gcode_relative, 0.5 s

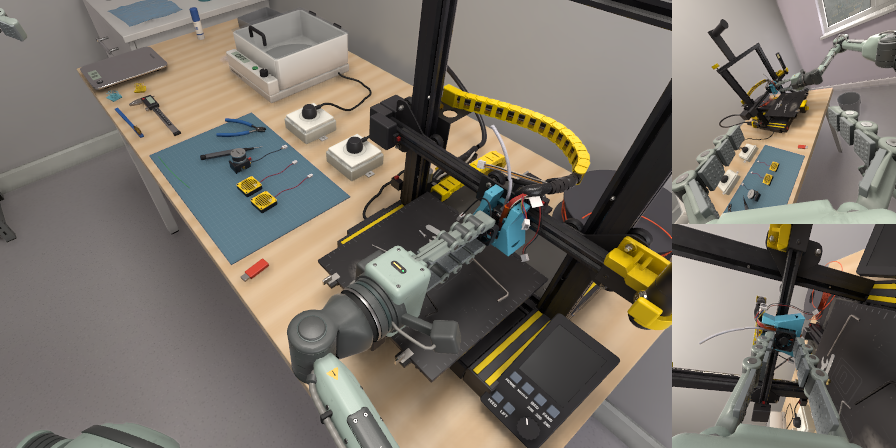R 535 -471 200, 82 -57 -8, -6 4 -100, 30. L 478 94 385, 2 -97 -25, -97 4 -25, 116. Camera 167 -421 599, 64 22 -74, 29 -96 -4

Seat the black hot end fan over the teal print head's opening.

T1 G91 G1 X7.2 Y-5.1 Z-0.4 A0.0 B0.0 C0.0 S26.9
